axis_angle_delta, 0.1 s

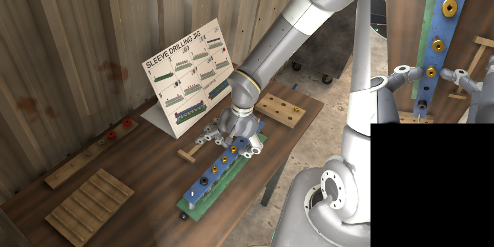R 351 -194 84, 0 0 -100, 100 -2 0, 30, tips 0 -28 157, 30 114 166, 0 26 160, -30 114 166. Base. Camera 217 410 816, 32 -62 -72, -88 -47 2

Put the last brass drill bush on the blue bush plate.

gripper: 3.1; thumb: 0.0 0.0 0.0; index: 0.0 0.9 -0.7; middle: 0.0 0.1 0.0; ring: 0.0 0.8 -0.6
base: 0.0 0.0 0.0
